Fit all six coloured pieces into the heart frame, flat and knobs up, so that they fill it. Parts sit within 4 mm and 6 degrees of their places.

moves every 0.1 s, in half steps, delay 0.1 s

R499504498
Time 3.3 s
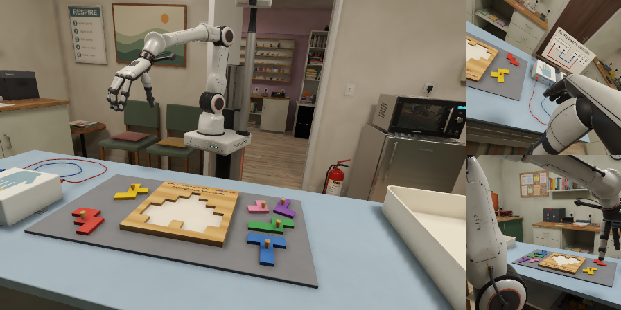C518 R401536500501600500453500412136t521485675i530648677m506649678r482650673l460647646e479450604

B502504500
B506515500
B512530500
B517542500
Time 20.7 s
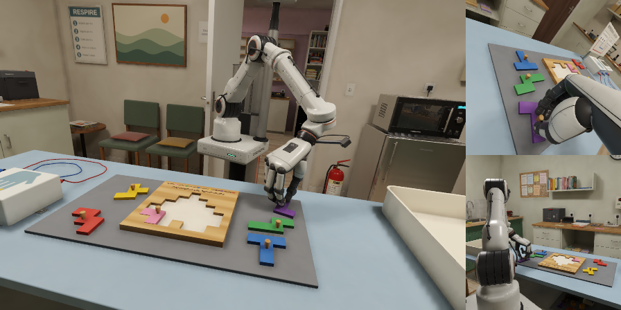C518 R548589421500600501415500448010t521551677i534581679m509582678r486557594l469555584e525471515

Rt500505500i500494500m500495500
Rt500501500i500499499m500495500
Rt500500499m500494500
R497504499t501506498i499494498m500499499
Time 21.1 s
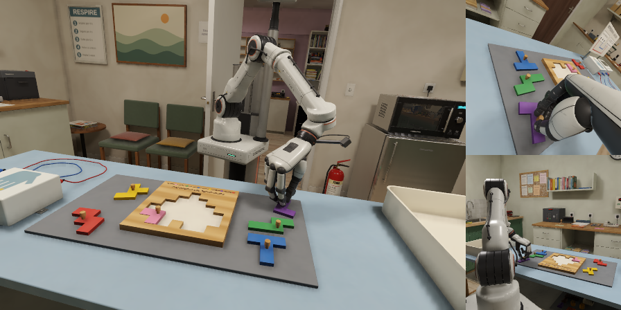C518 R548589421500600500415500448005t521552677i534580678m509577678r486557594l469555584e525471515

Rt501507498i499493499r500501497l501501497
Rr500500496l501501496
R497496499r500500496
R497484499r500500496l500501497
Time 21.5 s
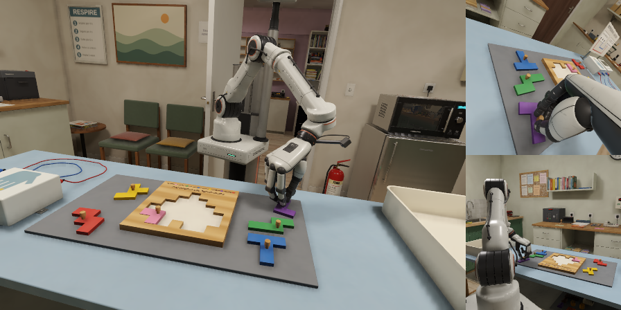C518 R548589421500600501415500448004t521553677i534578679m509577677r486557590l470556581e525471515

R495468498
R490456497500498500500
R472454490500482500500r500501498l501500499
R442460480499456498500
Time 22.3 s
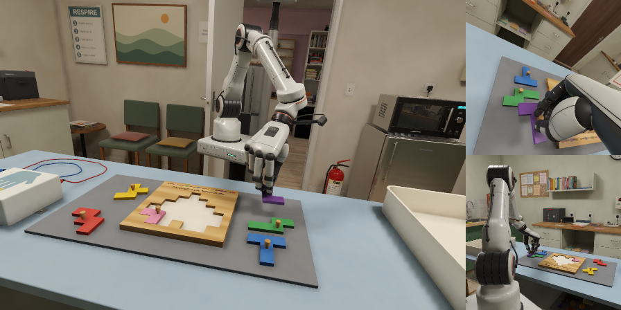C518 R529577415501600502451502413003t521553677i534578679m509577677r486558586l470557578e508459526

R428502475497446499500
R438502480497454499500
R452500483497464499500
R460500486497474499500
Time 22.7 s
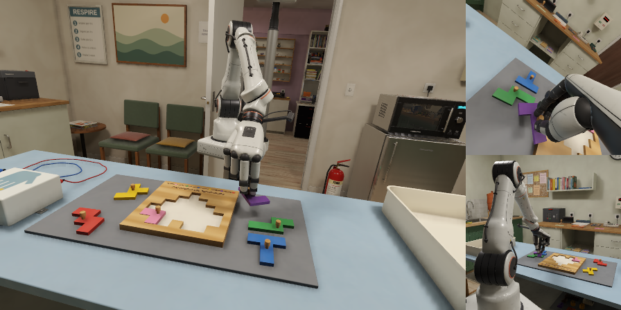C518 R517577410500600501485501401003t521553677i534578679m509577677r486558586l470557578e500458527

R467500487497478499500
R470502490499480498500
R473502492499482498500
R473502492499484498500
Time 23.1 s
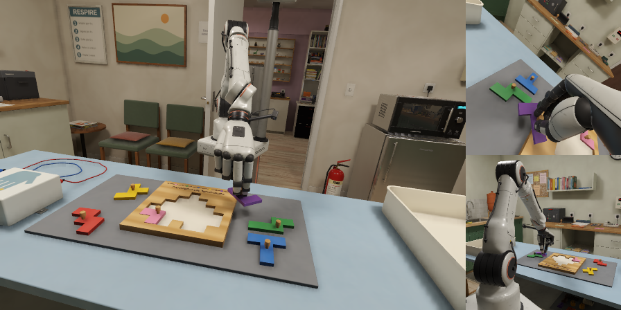C518 R512577409501600501499501400003t521553677i534578679m509577677r486558586l470557578e497458526

R475500491497484499500
R475502491499484498500
R475502491500482500500
R472502490500482500500
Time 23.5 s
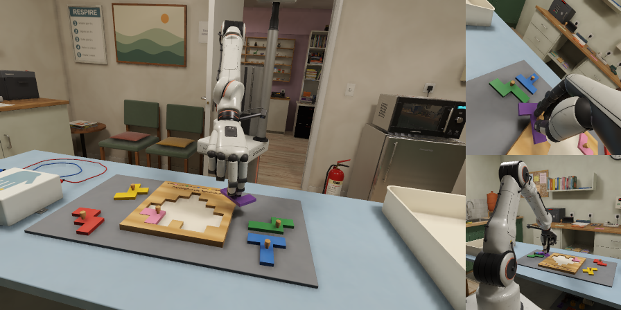C518 R507577407501600501511500401003t521553677i534578679m509577677r486558586l470557578e494458525

R470504490499480498500
R467504487499476498500
R462502487500474500500
R458502487500470500500
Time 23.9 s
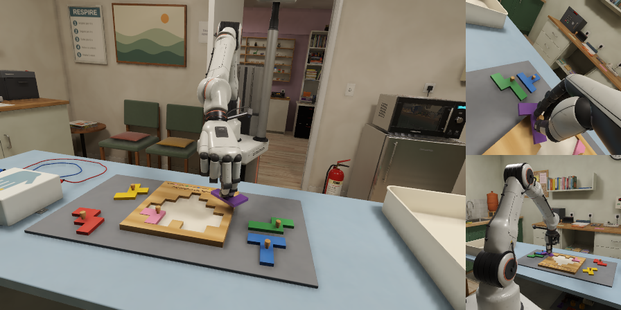C518 R501577405501600501528500404003t521553677i534578679m509577677r486558586l470557578e491460522

R450502483497462499500
R442502478497456499500
R435504477499452498500
R435508477501450497500
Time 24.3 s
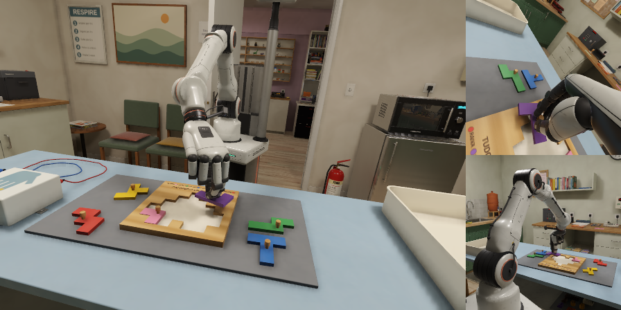C518 R490576401500600499554499416003t521553677i534578679m509577677r486558586l470557578e484465515

R441516481499458498500
R458528487499476498500
R475534491502490499500
R487532494
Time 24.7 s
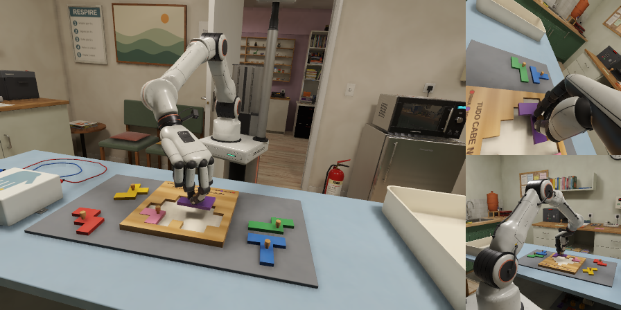C518 R480580397502600499574498433003t521553677i534578679m509577677r486558586l470557578e476474506

R495520498500500500500t503506499
R497510499
hold
hold
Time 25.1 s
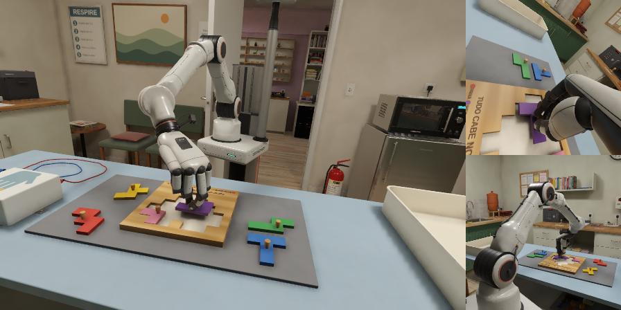C518 R479583397502600500574498433003t521553677i534578679m509577677r486558586l470557578e475476503

hold
R499508498505496496500
R501512497508494493500
R499516496
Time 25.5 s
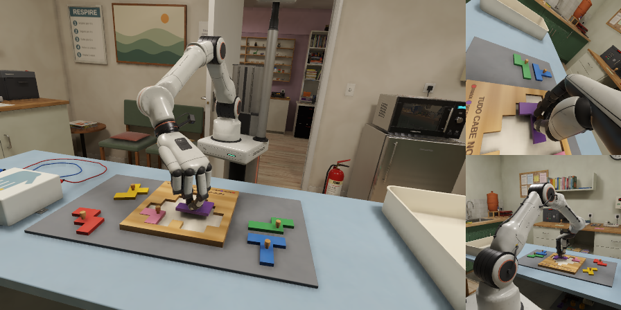C518 R480584397503600502576499435003t521553677i534578679m509577677r486558586l470557578e474477503

R499514496
R500514500
R500512500
R500510500
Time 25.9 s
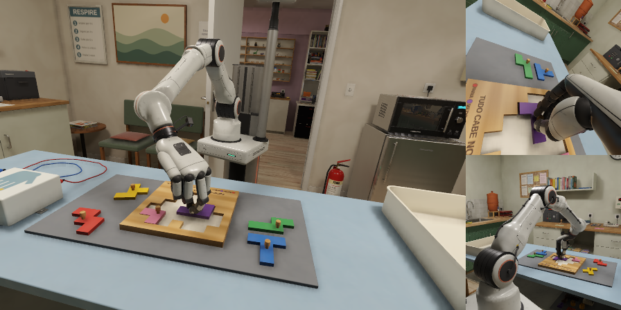C518 R480587397505600503576498435003t521553677i534578679m509577677r486558586l470557578e473480500

R500508500
R500506500
R500506500
hold
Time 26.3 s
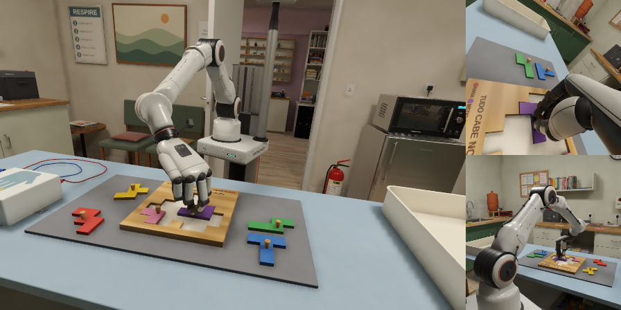C518 R480588398505600503576498435003t521553677i534578679m509577677r486558586l470557578e474480500

hold
R499504498t501503499i499497499
Rt500499500i500499500
R497502499i500501500m500501500
Rt500498500i500502500m500502500
R497500499t500498500i500503500m500503500
R497496497t500497500i500503500m500504500
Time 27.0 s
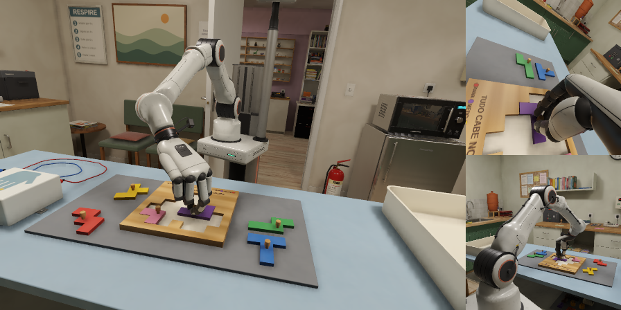C518 R481587398505600503576498435008t521551677i535580679m509579677r486558586l470557578e474480501

R497488499t500493499i499509499m500509500r500500503l500499502
R499478498t500495499i499507499m500507500
R511468496500498500500l500500504
R529464492500496500500i500501500r500500503l500500502
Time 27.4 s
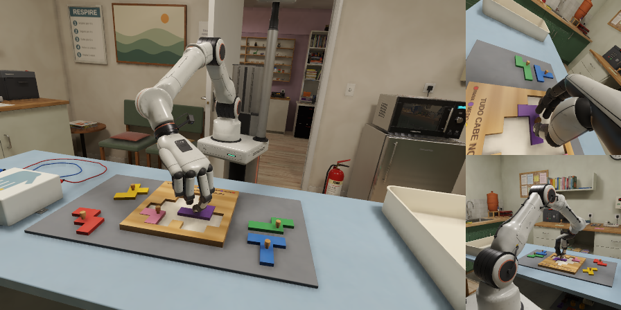C518 R482582398505600503576498435021t521545676i534588678m509587677r486558589l469556581e474478502

R565474489501494502500l500500503
R593492484499490503500r500500503
R611502481499488503500r500500503l501500502
R614502482499488503500r500499502
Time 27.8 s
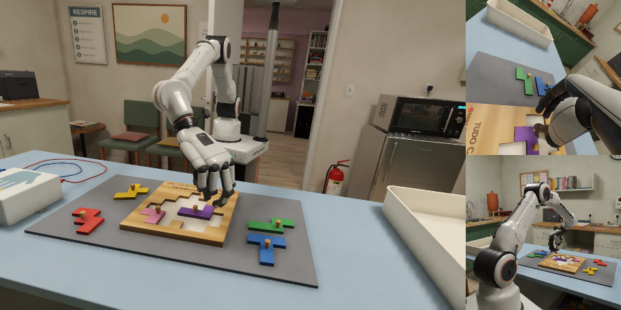C518 R500579395503600503580499441021t521545676i534588678m509587677r486558592l469556584e482477501

R614502482499488503500
R613504480498488501500
R609504482496488501500
R599502484496490501500
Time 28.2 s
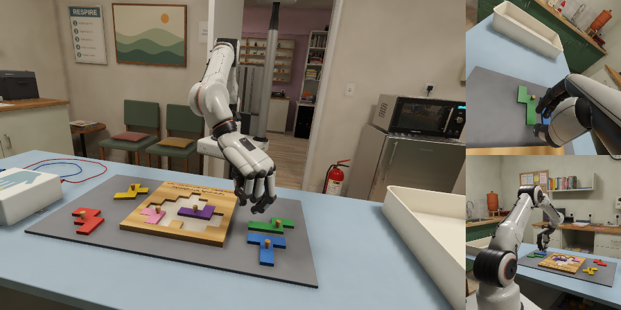C518 R525579391500600502586501448021t521545676i534588678m509587677r486557594l470556584e492480498

R581508487497492499500
R558518489497494499500
R531522492
R511520496
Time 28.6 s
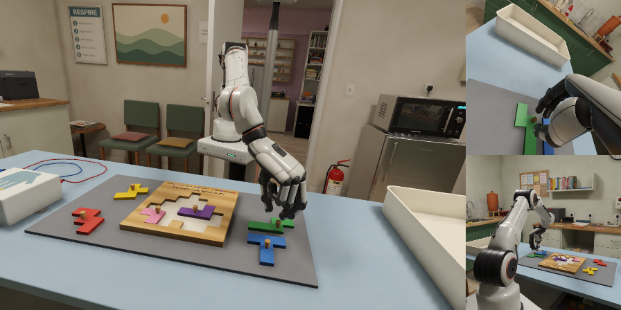C518 R539582390498600501588502452021t521545676i534588678m509587677r486557594l470556584e498483495

R497512497
hold
hold
hold
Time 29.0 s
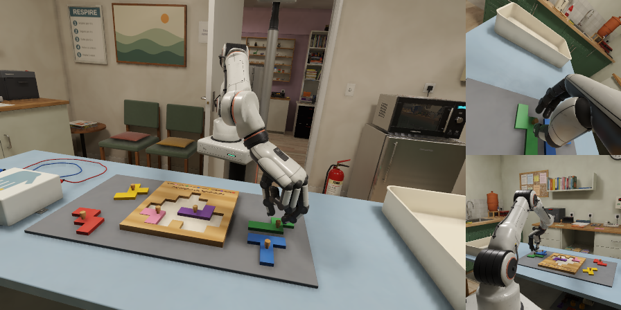C518 R539583389499600501588501452021t521545676i534588678m509587677r486557594l470556584e498483495

R497512497
R497522497
R497528497502500499500
R497528499
R497522499
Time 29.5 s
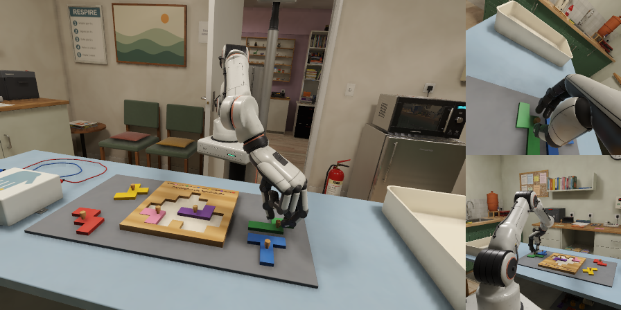C518 R539586389499600501588501452021t521545676i534588678m509587677r486557594l470556584e498485494

R497516499
R497510499
hold
hold
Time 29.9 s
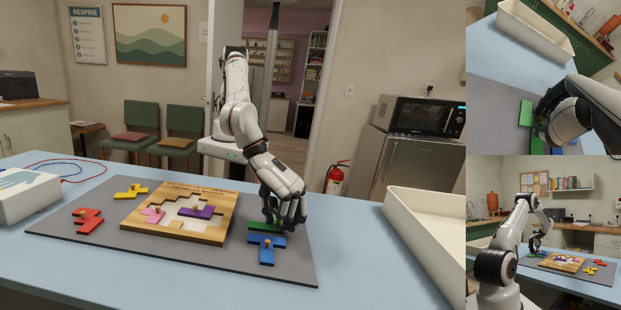C518 R538590389499600501588501452021t521545676i534588678m509587677r486557594l470556584e498486493

hold
Rt500504501i500494500m500496501
hold
Rt500505500i500494500m500495500
Rt500507499i500494499m500494499
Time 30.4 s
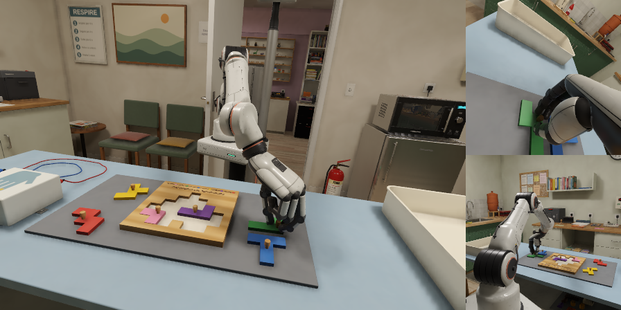C518 R538590389499600501588501452014t521548677i534583678m509584678r486557594l470556584e498486493

Rt500506500i500494500m500494500
Rt500505500i500494500m500495500
Rt500499500i499500500m500495500
Rt501504499i499497499m500499499
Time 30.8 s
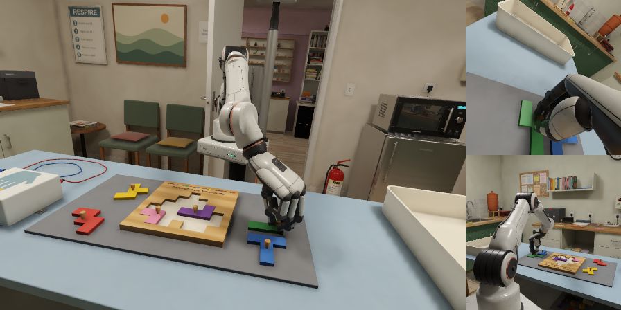C518 R538590389499600501588501452005t521552677i534578679m509578678r486557594l470556584e498486493

Rt501506498m500499499r500500497l500500498
Rr500500496l500500496
R497496497r500500496
R497484499i499496499r499501496l501501497
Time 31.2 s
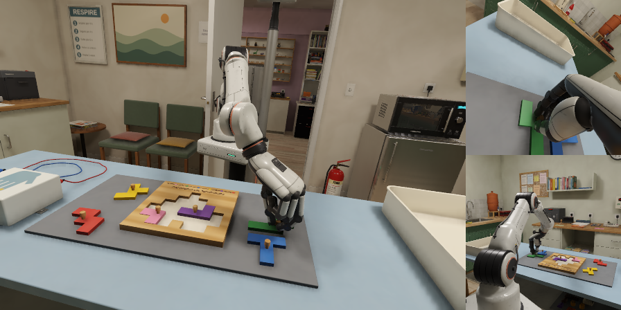C518 R538589389499600501588501452004t521553677i534578679m509578678r486557590l470556581e498486493

R497468499l500501498
R494456500
R481454501500514500500
R462460507501540502500r500501498l501500499
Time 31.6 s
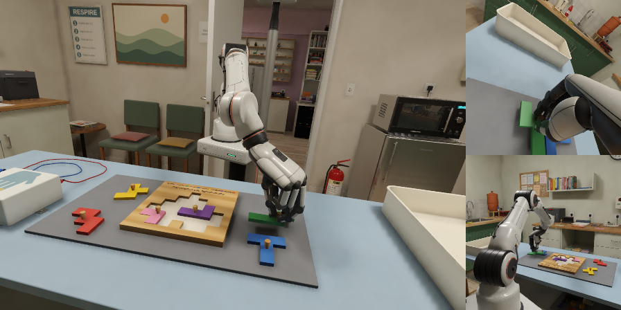C518 R538582390499600501587501451004t521553677i534578679m509578678r486558587l469557579e498483495

R450472509503556501500
R448484510501560502500
R451494511501556502500
R455498512501552502500
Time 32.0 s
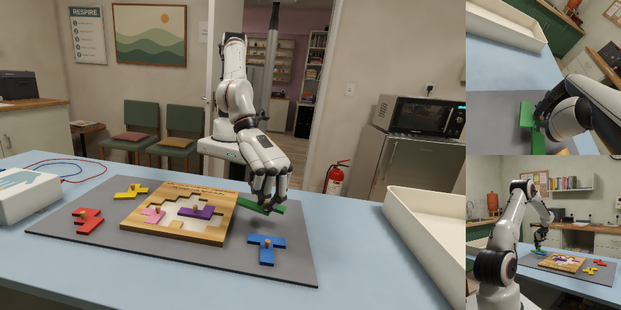C518 R527576392500600503557502418004t521553677i534578679m509578678r486558586l470557578e496470507

R458500508501546504500
R466502507500540506500
R470502506500536504500
R473502507500532504500
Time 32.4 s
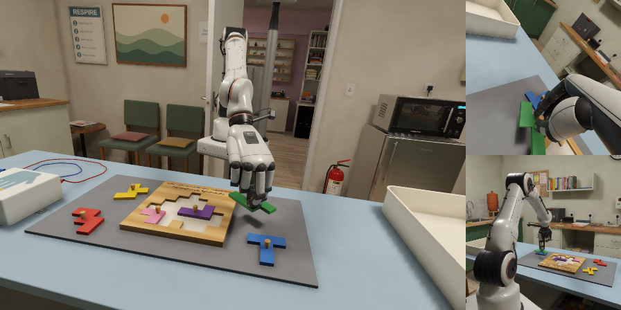C518 R519576394500600503528503404004t521553677i534578679m509578678r486558586l470557578e497466513

R472504505501530504500
R474504504501532504500
R472504505501532504500
R472502505500532504500
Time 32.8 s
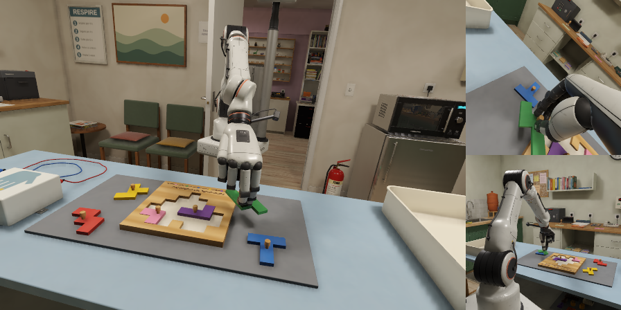C518 R514576395499600504507504400004t521553677i534578679m509578678r486558586l470557578e497464515

R470502506500534504500
R468502506501536504500
R464502506501540504500
R460502508502546506500
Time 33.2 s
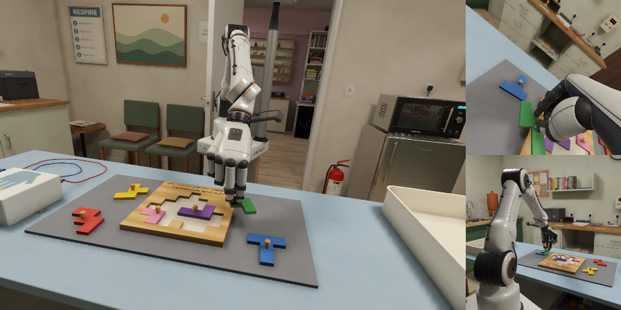C518 R508576397499600504481504402004t521553677i534578679m509578678r486558586l470557578e498463517

R454504510500554506500
R448504510500560506500
R444502510500564506500
R444502510503568507500
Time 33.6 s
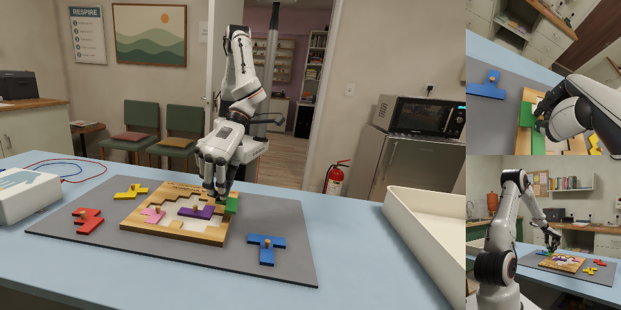C518 R498576400499600505442503418004t521553677i534578679m509578678r486558586l470557578e499464516

R444504512503566507500
R444506512503566507500
R444504512501566508500
R444504512501566508500
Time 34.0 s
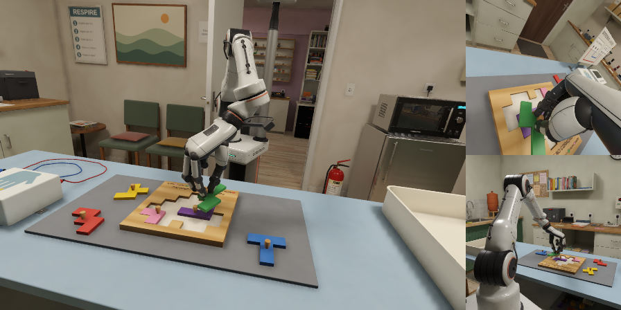C518 R486576402498600506410501456004t521553677i534578679m509578678r486558586l470557578e500468510

R444504512503566507500
R444506512503566507500
R444506512503566507500
R448506510503560507500
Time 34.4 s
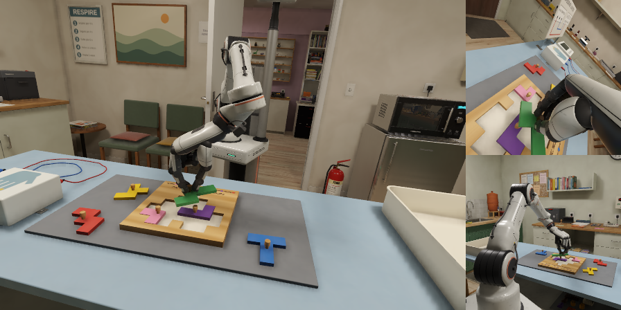C518 R474576405496600506400496504004t521553677i534578679m509578678r486558586l470557578e499476501

R448508510502560506500
R449512512500560506500
R454520510502550506500
R465530505501530504500
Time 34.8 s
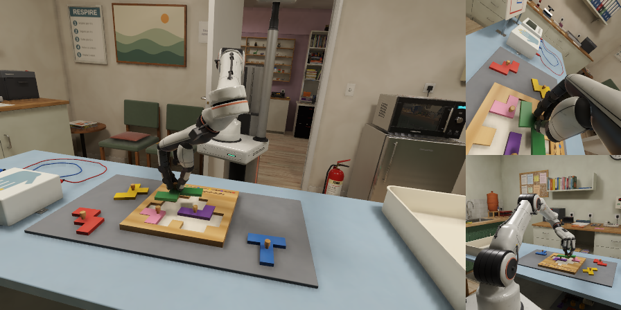C518 R464576408495600507412492547004t521553677i534578679m509578678r486558586l470557578e495488491

R479534502
R489530500502502499500
R496520500
R499510496
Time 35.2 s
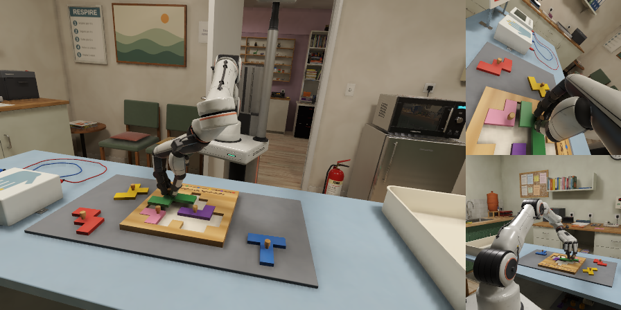C518 R460583409495599509416491554004t521553677i534578679m509578678r486558586l470557578e493494487

hold
hold
hold
R497504499495498504500
R497504499492498507500
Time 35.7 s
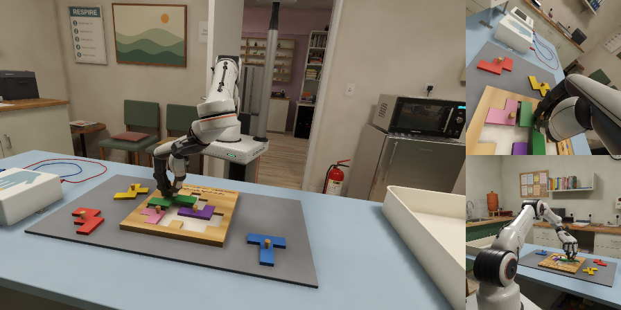C518 R460583409495599509416491554004t521553677i534578679m509578678r486558586l470557578e493495487

R499504498493500505500
R499506496496500501500
R497508497
R497508499
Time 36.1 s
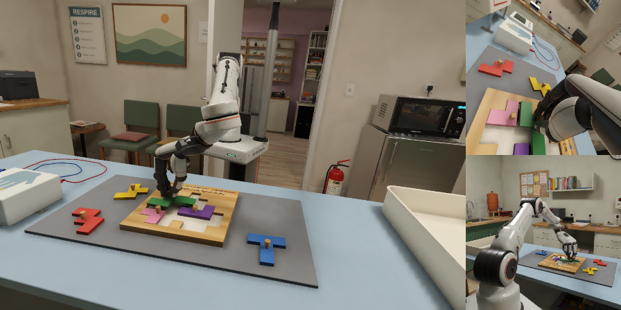C518 R460583409491600504416490554004t521553677i534578679m509578678r486558586l470557578e494492489

R497510499
R497510497
R496508495
R498506494
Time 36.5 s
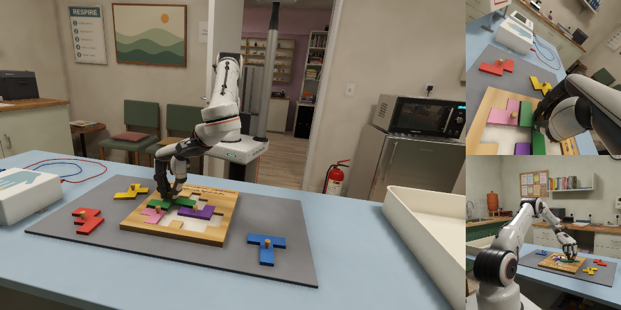C518 R460585409491600504416490553004t521553677i534578679m509578678r486558586l470557578e494492489

R498504494
R496504495
R495506498497500499500
R496508501495500498500
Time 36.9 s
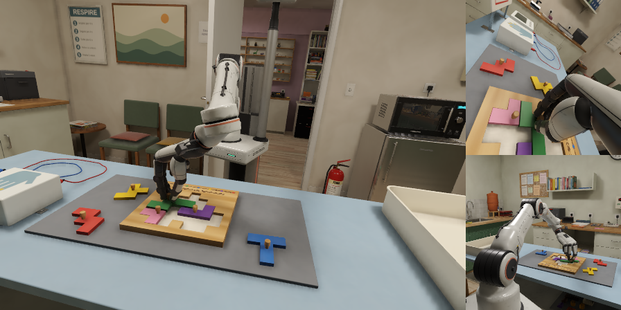C518 R460585408491600504416490553004t521553677i534578679m509578678r486558586l470557578e494493488

R496506501493500499500
R496506501495500498500
R494506502495500498500
R494508502495500498500
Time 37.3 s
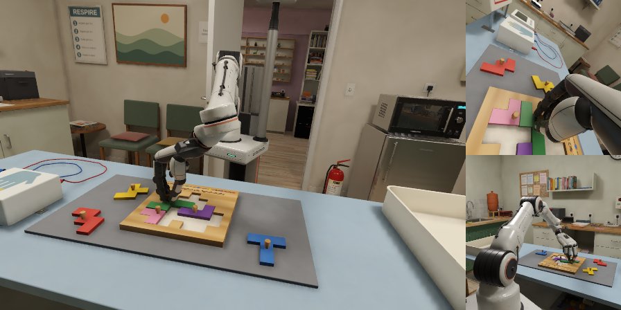C518 R460586408492600500416494554004t521553677i534578679m509578678r486558586l470557578e493490490

R494506502
R496506500497500499500
hold
hold
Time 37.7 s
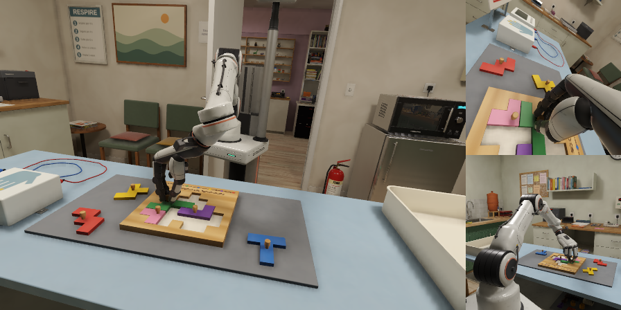C518 R459587409493600497416496554004t521553677i534578679m509578678r486558586l470557578e493488491

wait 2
Rt500502500i500498499m500499500
R497502499t500501500i500500501m500499500
Rt500499500i500501500m500501500
R497500497t500498500i500502500m500502500
Rt500498500i500504500m500503500
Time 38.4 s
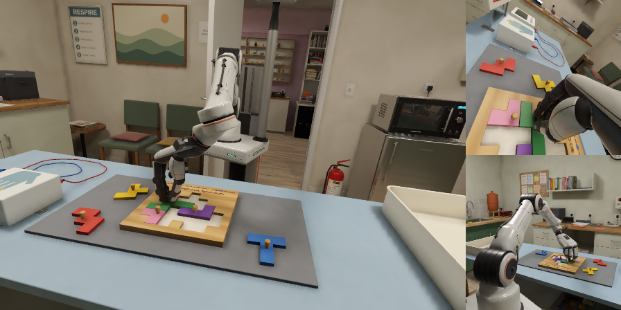C518 R459587409494600497416496554006t521552677i534579680m509578678r486558586l470557578e493488491

R497498499t500497500i500503500m500504500
R497488499t501493499i499509499m500508499r500500503l500499502
R496476500t501495500i499506499m500507500l500498504
R479466506501496497500l501498504
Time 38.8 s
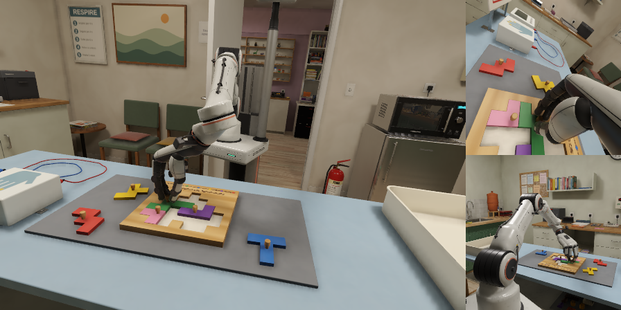C518 R459585409493600497416496554017t521547677i534585679m509585677r486558587l469557579e492486492

R458464519501492497500r500500503l501499503
R428476535503486497500t500501500i500499500r500500503l501500503
R403492548505480496500r500500503
R392502554504478494500r500499502
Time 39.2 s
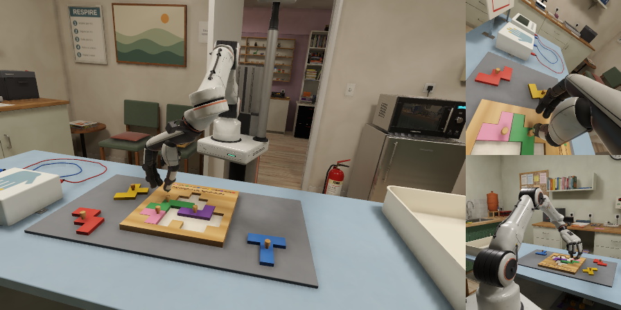C518 R448579415496600498412497547021t521545677i533587679m509588678r486558591l470555584e487477500

R398504552502480495500r500499502
R412510544503484497500
R434516533502488499500
R464522517
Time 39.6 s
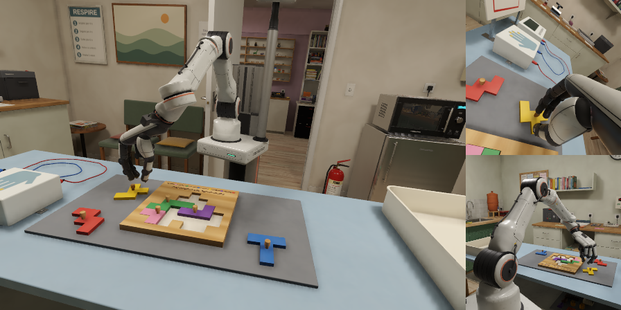C518 R428580425501600500406501534020t521546677i533587678m509588678r486557593l470555584e479471508

R485522506501498502500
R497516497
hold
R499504498
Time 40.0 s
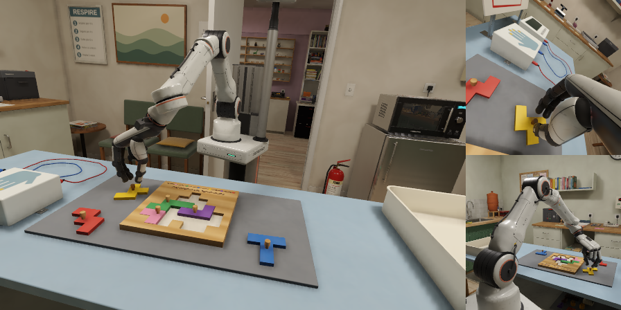C518 R425583427500600500405500532020t521546677i533587678m509588678r486557593l470555584e479471508

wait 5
R499504498
hold
hold
R497504499
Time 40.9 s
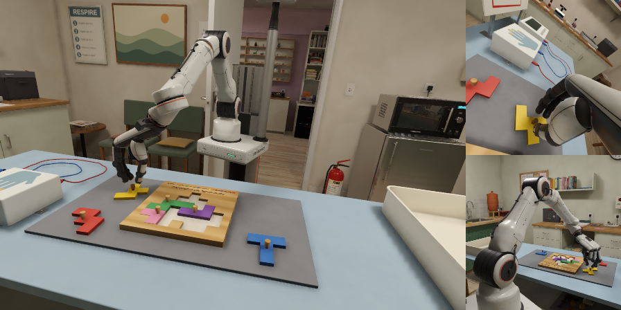C518 R425583427500600500405500532020t521546677i533587678m509588678r486557593l470555584e479471508

R497508499
R497518497
R499526496
R499528496501500497500
R499524498
